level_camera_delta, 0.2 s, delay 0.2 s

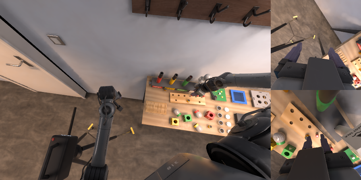R 473 863 311, -11 99 9, 65 0 76, 32. L -150 726 206, -6 99 10, 85 0 53, 94. Base. Camera 967, 0 93 36, 100 0 0

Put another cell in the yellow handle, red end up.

R508516498500500500500 L500500500 B500500500
